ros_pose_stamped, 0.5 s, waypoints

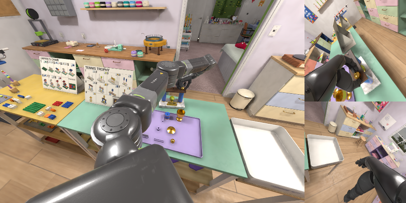R 458 -209 380, 0 0 -100, 100 0 0, 96, tips 15 -12 123, 21 106 124, 4 106 125, -13 107 122, -28 104 102. L 489 561 166, 1 0 -100, 80 -60 0, 27, tips 15 -26 124, 24 -68 125, 6 -69 126, -10 -41 65, -21 -39 59. Base. Head 66 42. Camera 35 77 611, 29 67 -68, 91 -41 -2
right_pose: {position: {x: 0.4576, y: -0.2093, z: 0.3805}, orientation: {x: 0.707, y: 0.707, z: -0.001, w: 0.000}}
right_gripper: {position: 0.0960}
right_thumb: {thumb_x: 0.0150, thumb_y: -0.0120, thumb_z: 0.1231}
right_index: {index_x: 0.0211, index_y: 0.1056, index_z: 0.1242}
right_middle: {middle_x: 0.0040, middle_y: 0.1063, middle_z: 0.1253}
right_ring: {ring_x: -0.0125, ring_y: 0.1067, ring_z: 0.1216}
right_little: {little_x: -0.0281, little_y: 0.1044, little_z: 0.1022}
left_pose: {position: {x: 0.4892, y: 0.5615, z: 0.1656}, orientation: {x: 0.894, y: 0.448, z: 0.003, w: 0.001}}
left_gripper: {position: 0.0273}
left_thumb: {thumb_x: 0.0146, thumb_y: -0.0260, thumb_z: 0.1239}
left_index: {index_x: 0.0235, index_y: -0.0679, index_z: 0.1248}
left_middle: {middle_x: 0.0063, middle_y: -0.0688, middle_z: 0.1256}
left_ring: {ring_x: -0.0102, ring_y: -0.0410, ring_z: 0.0651}
left_little: {little_x: -0.0213, little_y: -0.0393, little_z: 0.0594}
base: {forward: 0.0000, left: 0.0000, turn_left: 0.000}
head: {pan: 1.147, tilt: 0.738}

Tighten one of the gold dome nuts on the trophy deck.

right_pose: {position: {x: 0.4564, y: -0.2090, z: 0.3810}, orientation: {x: 0.707, y: 0.707, z: -0.001, w: -0.001}}
right_thumb: {thumb_x: 0.0149, thumb_y: -0.0120, thumb_z: 0.1231}
left_pose: {position: {x: 0.4878, y: 0.5612, z: 0.1657}, orientation: {x: 0.866, y: 0.499, z: 0.001, w: 0.001}}
left_gripper: {position: 0.0267}
left_thumb: {thumb_x: 0.0147, thumb_y: -0.0259, thumb_z: 0.1239}
left_index: {index_x: 0.0235, index_y: -0.0680, index_z: 0.1248}
left_middle: {middle_x: 0.0062, middle_y: -0.0688, middle_z: 0.1256}
left_ring: {ring_x: -0.0102, ring_y: -0.0400, ring_z: 0.0661}
left_little: {little_x: -0.0216, little_y: -0.0393, little_z: 0.0594}
base: {forward: -0.0004, left: 0.0005, turn_left: 0.000}
